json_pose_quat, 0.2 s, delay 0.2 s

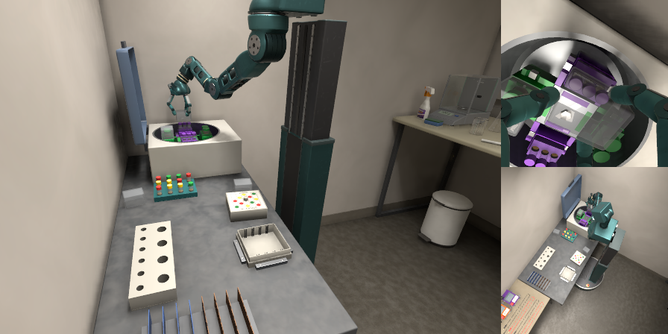R 287 -532 261, 0 1 -100, -100 9 0, 62, tips 0 -39 152, 35 20 152, -34 20 152. Base. Camera 526 893 610, -37 -83 -42, -92 40 3
{"arm": {"position": [0.287, -0.532, 0.261], "rotation": [0.002, -0.675, 0.738, 0.003], "gripper": 0.062, "thumb": [0.000, -0.039, 0.152], "index": [0.035, 0.020, 0.152], "middle": [-0.034, 0.020, 0.152]}, "base": [0.000, 0.000, 0.000]}

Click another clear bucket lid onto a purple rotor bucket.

{"arm": {"position": [0.287, -0.533, 0.256], "rotation": [0.000, -0.675, 0.738, 0.000], "gripper": 0.048, "thumb": [0.000, -0.024, 0.147], "index": [0.013, 0.010, 0.145], "middle": [-0.013, 0.010, 0.146]}}
